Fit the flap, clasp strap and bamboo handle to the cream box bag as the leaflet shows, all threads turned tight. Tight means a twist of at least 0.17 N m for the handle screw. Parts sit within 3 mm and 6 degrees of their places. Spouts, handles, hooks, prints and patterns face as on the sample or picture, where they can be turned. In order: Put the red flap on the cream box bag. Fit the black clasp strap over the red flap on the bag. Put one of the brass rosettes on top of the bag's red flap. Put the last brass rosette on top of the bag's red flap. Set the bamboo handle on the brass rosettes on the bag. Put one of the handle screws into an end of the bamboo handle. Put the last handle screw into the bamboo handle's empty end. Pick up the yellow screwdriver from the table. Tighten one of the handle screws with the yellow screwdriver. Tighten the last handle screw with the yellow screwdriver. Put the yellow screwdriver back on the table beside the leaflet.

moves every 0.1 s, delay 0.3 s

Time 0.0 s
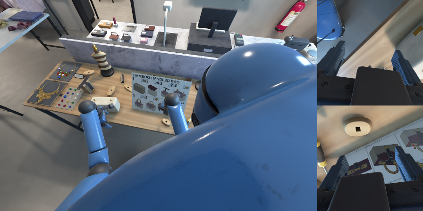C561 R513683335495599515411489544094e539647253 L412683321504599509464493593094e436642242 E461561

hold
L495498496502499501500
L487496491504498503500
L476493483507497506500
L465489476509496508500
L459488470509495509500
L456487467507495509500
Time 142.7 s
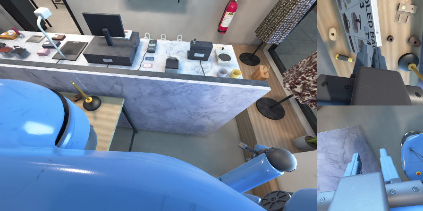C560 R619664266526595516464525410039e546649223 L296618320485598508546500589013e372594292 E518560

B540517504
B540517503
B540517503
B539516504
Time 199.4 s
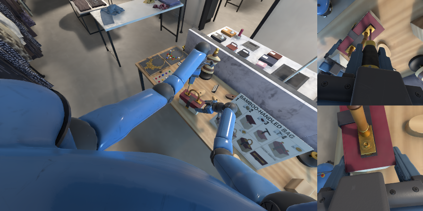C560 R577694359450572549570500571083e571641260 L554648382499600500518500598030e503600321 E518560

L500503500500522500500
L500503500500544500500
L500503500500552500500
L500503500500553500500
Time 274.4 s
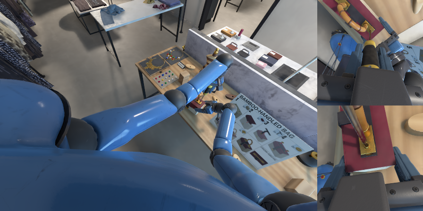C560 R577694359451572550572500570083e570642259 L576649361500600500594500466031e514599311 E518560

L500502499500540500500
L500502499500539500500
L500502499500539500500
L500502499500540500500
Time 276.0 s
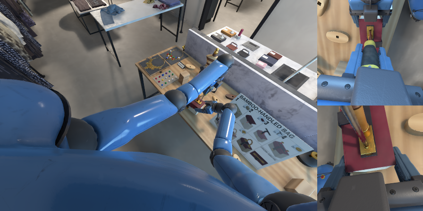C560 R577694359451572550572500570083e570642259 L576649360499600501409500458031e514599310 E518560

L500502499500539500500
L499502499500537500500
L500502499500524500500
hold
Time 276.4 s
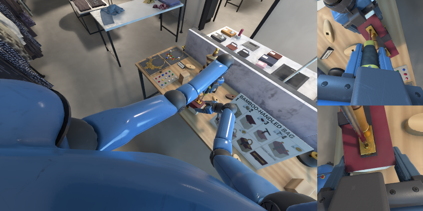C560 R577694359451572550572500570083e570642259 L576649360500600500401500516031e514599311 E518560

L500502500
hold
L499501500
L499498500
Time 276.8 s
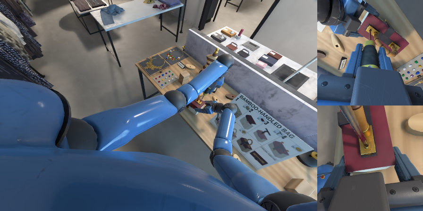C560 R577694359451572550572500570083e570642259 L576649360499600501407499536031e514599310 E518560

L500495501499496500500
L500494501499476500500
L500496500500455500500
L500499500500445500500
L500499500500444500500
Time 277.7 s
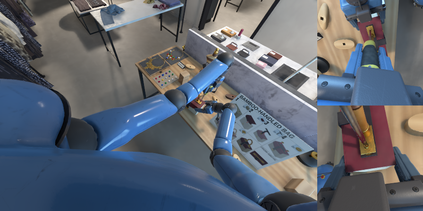C560 R577694359451572550572500570083e570642259 L576648360500600500413500450031e514599310 E518560

L500499501500444500500
L500500501500444500500
L500499501500443500500
L500499501500443500500
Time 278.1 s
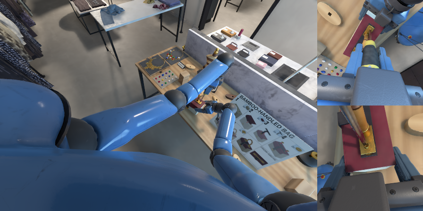C560 R577694359451572550572500570083e570642259 L576648360500600500481500402030e515599310 E518560

L500499501500444500500
L499499501500444500500
L499499501500443500500
L499500501500443500500
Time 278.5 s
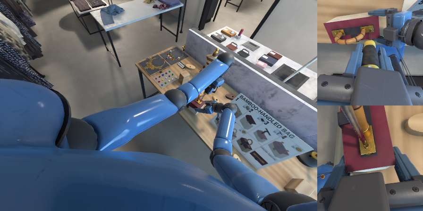C560 R577694359451572550572500570083e570642259 L576648361500600500562500421030e515598311 E518560

L499499501500444500500
L500499499501444500500
L500499498501444500500
L499500499500443500500
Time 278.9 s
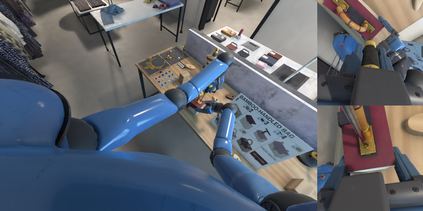C560 R577694359451572550572500570083e570642259 L576648361500600500600500495030e515598311 E518560

L499500500500443500500
L499500501500447500500
L499503500500468500500
L499507500500489500500
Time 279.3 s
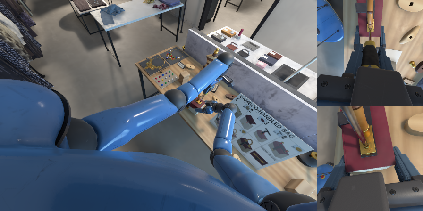C560 R577694359451572550572500570083e570642259 L576648361500600500561500580030e514598311 E518560

hold
L500503500
hold
hold
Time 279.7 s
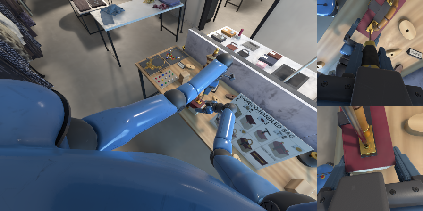C560 R577694359451572550572500570083e570642259 L576649361500600500535500594031e514599311 E518560

L500503500500516500500
L499503500500533499500
L499503500500539499500
L500503500500540500500
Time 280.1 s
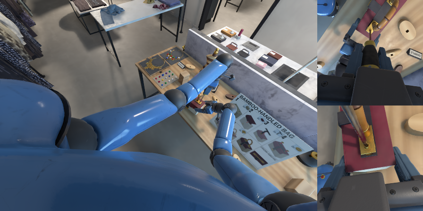C560 R577694359451572550572500570083e570642259 L576649361499600500544500590031e515598311 E518560

L500503500500540500500
L500502500500540500500
L500502500500540500500
L500503500500540500500
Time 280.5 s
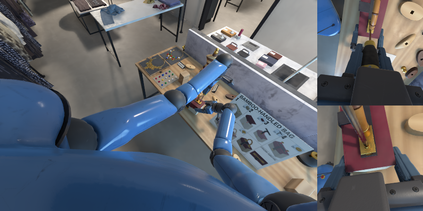C560 R577694359451572550572500570083e570642259 L576649361500600500586500551031e514599311 E518560

L500503500500540500500
L500502500500540500500
L500502501499540500500
L500502501499540500500
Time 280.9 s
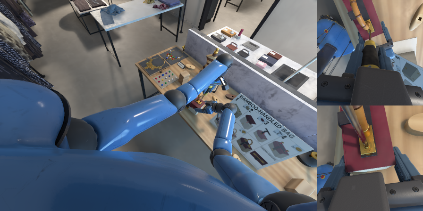C560 R577694359451572550572500570083e570642259 L576649361500600500600500502031e514599311 E518560

L500502499500540500500
L501502499500540500500
L500502499500540500500
L499502499500541499500
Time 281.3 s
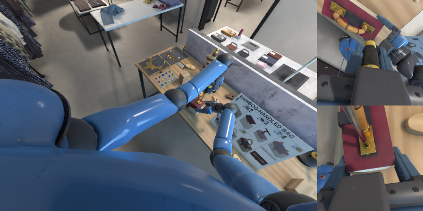C560 R577694359451572550572500570083e570642259 L576649361500600500580500440031e515598311 E518560

L499502499500541499500
L500503501499541500500
L500503501499541500500
L500502499500539500500
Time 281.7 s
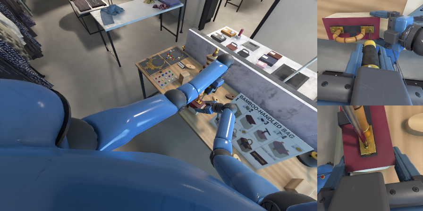C560 R577694359451572550572501570083e570642259 L576649361500600500541500409031e514599311 E518560

L500502498501529500500
L500502499500520500500
L500502501499516500500
L500502501499515500500
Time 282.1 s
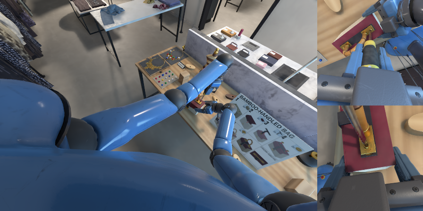C560 R577694359451572550572501569083e570642259 L576649360499600500483500401031e515599310 E518560

L499502500500515499500
L499502500500517499500
L500502499500526500500
L500502499500534500500
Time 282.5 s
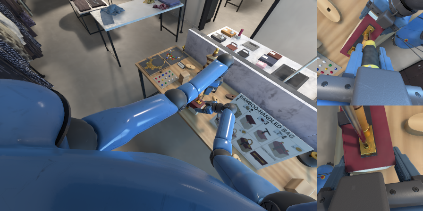C560 R577694359451572550572501569083e570642259 L576649361499600500465499406031e515598311 E518560

L500502499500530500500
L500502499500521500500
R500500500500500500500 L500500500500500500500
hold
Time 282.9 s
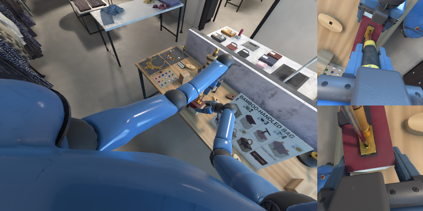C560 R577694359452572550572501569083e570642259 L576649360500600500434500425031e515599311 E518560

hold
hold
hold
L500500500500501500500
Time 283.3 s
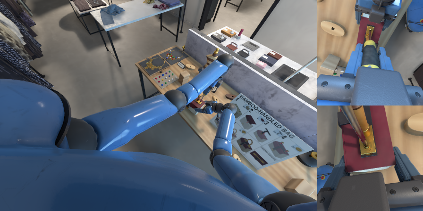C560 R577694359452571551573500569083e570642258 L576649360500600500432500427031e515599311 E518560

L500501500500504500500
L499502501500506500500
L499502500500507500500
L499502501500507500500
L499502500500509500500
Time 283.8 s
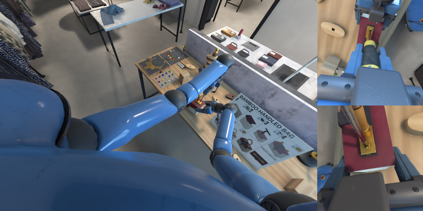C560 R577694359452571551573500569083e570642258 L576649360500600500429500430031e515599311 E518560

R500500500500500500500 L500499500500499500500
hold
hold
L500500500
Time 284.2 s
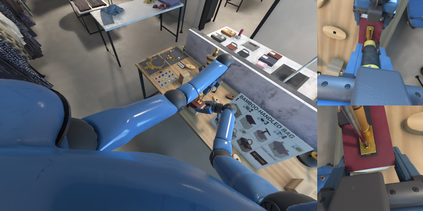C560 R577694359452571551573500568083e570642258 L576649360500600500424500435031e514599311 E518560

hold
hold
hold
hold
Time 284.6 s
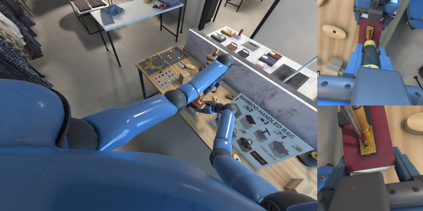C560 R577694359452571551573500568083e570642258 L576649360500600500426500432031e514599311 E518560

hold
hold
hold
R499500501500500500511 L499499501500496500500
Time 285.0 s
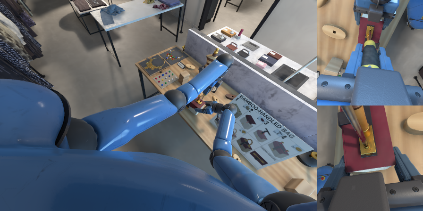C560 R577694359452571551573500568083e570642258 L576649360500600500426500432031e514599311 E518560

L499499501500492500500
L499498500501493500500
R500500500 L499496499
R503495497 L501492500500499501500
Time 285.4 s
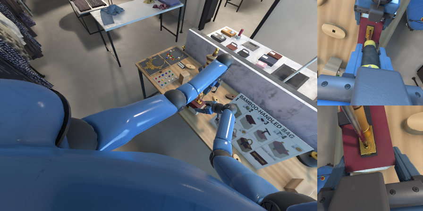C560 R577694359452571551573500568083e569642258 L576649361500600499430500428031e514599311 E518560

R507489493 L501489500
R510484489 L500488500
R512482486 L500489499
R510485488
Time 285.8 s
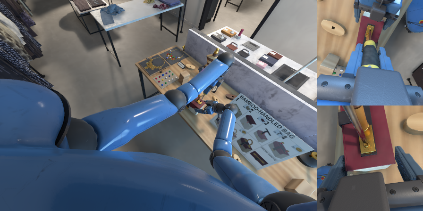C560 R578692357452571551573500568094e570643256 L576647360499600500433499426031e515598310 E518560

R506490492
R503494497
hold
hold
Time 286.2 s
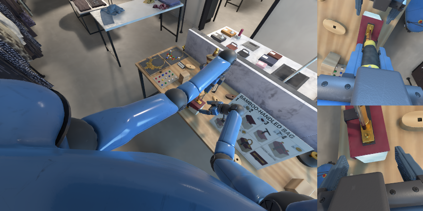C560 R582686353452571551573500568094e570644254 L576644360499600500433500426031e515597311 E518560

hold
hold
hold
hold
R499499499 L499498499
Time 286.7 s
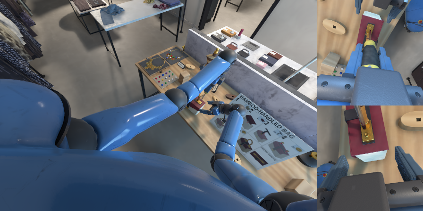C560 R583685353452571551573501568094e570644254 L576644360499600500433500426030e515597311 E518560

hold
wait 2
R500496496498506505493 L500499500
R499492492495513512479
R500488487493521520500
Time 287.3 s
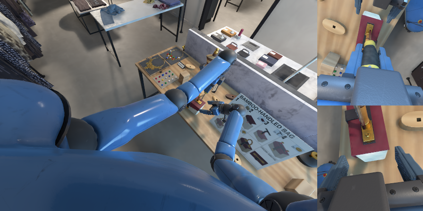C560 R582685352452571551573500568094e570644253 L576644360499600500433499426030e515598311 E518560

R502485482490527526467 L500499498501500499500
R505485480488529531500 L502501494503500494500
R508486479488529534486 L506503488506501489500
R511487479488527536500 L511507481509501484500
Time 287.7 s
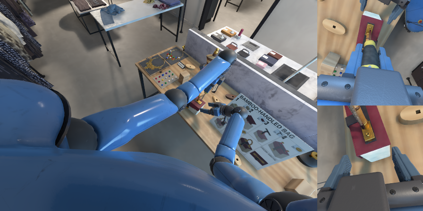C560 R583681348450565557585523548069e568646246 L576644360500600500433500426030e515598310 E518560

R513488479488525536500 L513510477511502479500
R514487480487523538500 L514514477512502478500
R513486483486522540500 L513514478512501479500
R511485488486520541500 L509512482510501483500
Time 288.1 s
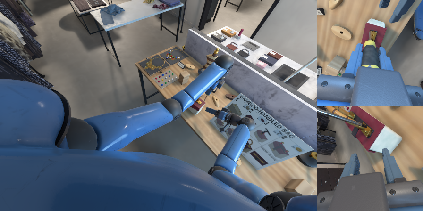C560 R588674338447547570566575499047e565648238 L581647353524596513434525429030e506618300 E518560

R508484493486518541500 L505509488507501488500
R506481498486515542500 L503504494504501494500
R505479503486513543500 L501501499501500498500
R504479505487510542500
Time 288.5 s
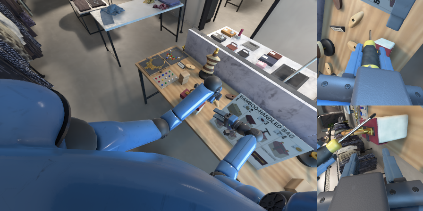C560 R592669333446532578514595471047e564649234 L585652346546585525443550435030e495633289 E518560

R503481505488508538500
R502485503491505529500
R501489501494503520500
R500494500497502511500
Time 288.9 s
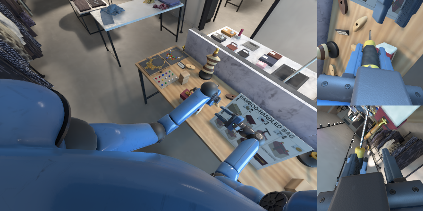C560 R594659334446512583446571455047e564649234 L585653345549583526444553436030e494633288 E518560

hold
hold
hold
hold
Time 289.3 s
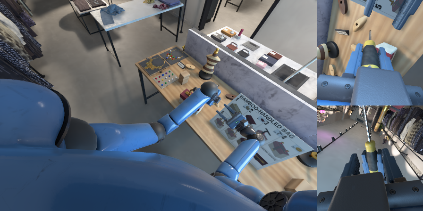C560 R595656334447507585432556453047e564649234 L585653345549583526444553436030e495633288 E518560

hold
hold
L500499500
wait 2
R495500509
R490501517500499500500
R487502521
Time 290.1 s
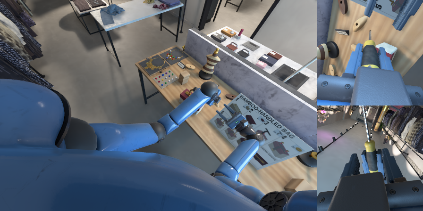C560 R595656334447507585432556453047e564649234 L585653345549583526444553436030e495633288 E518560

R486502522
R487501520
R490500515
R494500508
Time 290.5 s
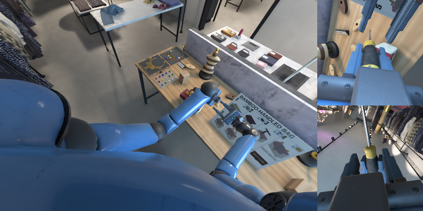C560 R589657344446507584433556452047e565648237 L585653345549583526444553436030e495633288 E518560

hold
hold
R500500499500500500460
R500500499499500500460
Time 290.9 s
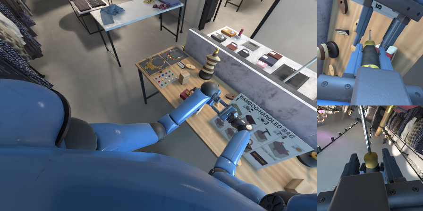C560 R587657347446507584433556452047e565648239 L585653345549583526444553436030e495633288 E518560

R500500500499500500460
R499499500500500500500
R499499500501500500460
R500499499500500500471
hold
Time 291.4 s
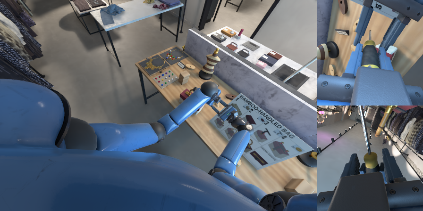C560 R587657347446507584433556452036e565648239 L585653345549583526444553436030e495633288 E518560

hold
hold
hold
hold
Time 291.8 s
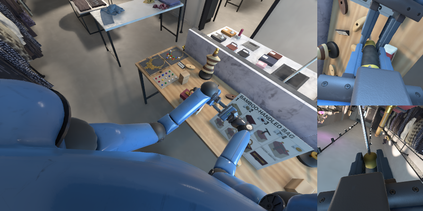C560 R587657347446507584433556452027e565648238 L585653345549583526444553436030e495633288 E518560

L499501500500500500519
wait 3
L500499499
hold
L498496498
L494490497
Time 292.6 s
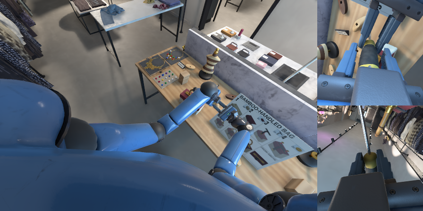C560 R587657347446507584433556452027e565648238 L585653345549583526444553436049e494633288 E518560

L489482494
L484474491
L482470490
L483469490
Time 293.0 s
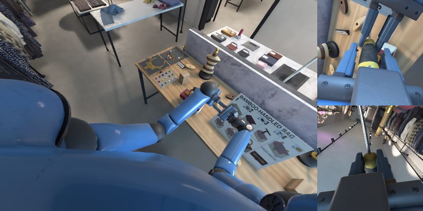C560 R587657347446507584433556452027e565648238 L583650344549583526444553436049e493634288 E518560

L486474492
R500500500 L490482495
L494490497
hold
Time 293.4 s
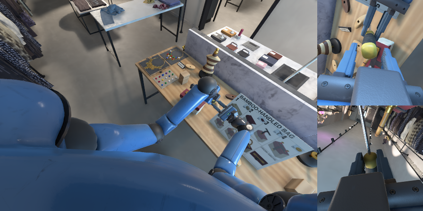C560 R587657347446507584433556452027e565648239 L575636340549583527444553436049e493634288 E518560

hold
hold
R497503489498500496500 L490505502499498504500
R496508476495500492500 L479511505497496507500
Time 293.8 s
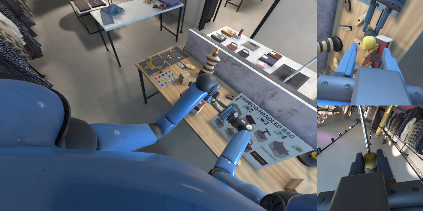C560 R587657347446507584433556452027e565648238 L574634339549583526444553436049e493634288 E518560

R498513462493500488500 L466517509495494509500
R502517451491500485500 L456522512495492510500
R509520446491499485500 L450526514496490508500
R516522445491499485500 L449527515497490505500
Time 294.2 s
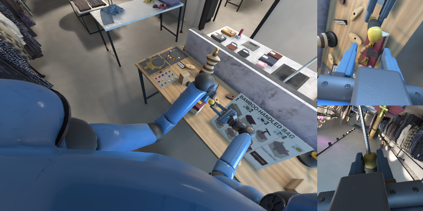C560 R586661338448519583439560448027e560649232 L565639341540588525444545431049e490635289 E518560

R523523446492499486500 L452525515498491504500
R527523448492499487500 L458522514498491504500
R528523448492499487500 L469517511499493503500
R528523448492499487500 L479512507499496502500
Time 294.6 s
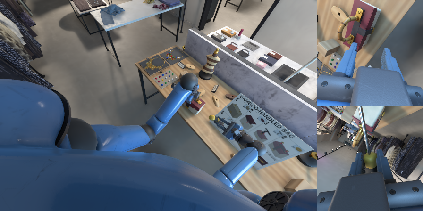C560 R594672311455543578455565439027e553650225 L542651349527593525452536420049e480640287 E518560

R528522447492499487500 L490506502
R528522446492498487500 L497501500
R528521445491498486500
R528520445490498486500
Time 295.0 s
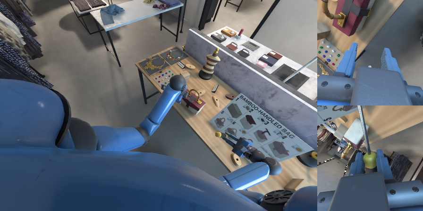C560 R605680291463558573467565432027e550650224 L534656351524594525455534417049e475643285 E518560

R528518445489498486500
R530516445488497487500
R534514446487496487500
R538513449486496488500
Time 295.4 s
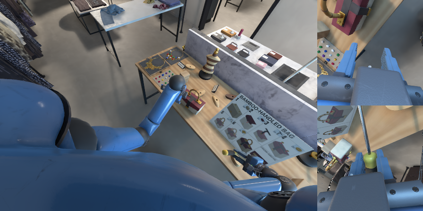C560 R618690264476575561484559421027e552650225 L534655351523594526455534417049e475643286 E518560

R545513455485495489500
R551514462485495490500
R556516473485494491500
R558518484486494492500
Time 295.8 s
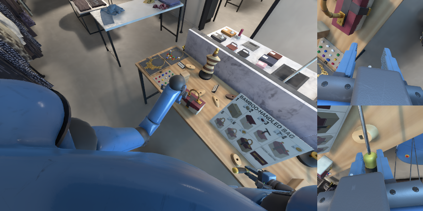C560 R633695245485588546496545411027e562649225 L534655351524594526455534417049e475643286 E518560

R555518493487494494500
R547518498489495495500
R528519501494497496500
R510520501
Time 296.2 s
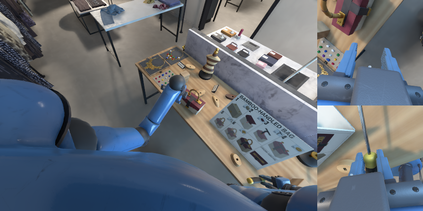C560 R659704237492597523509524403027e581645225 L534655351523594526455534417049e474643286 E518560

R502516500
R500509500
R500504500
hold
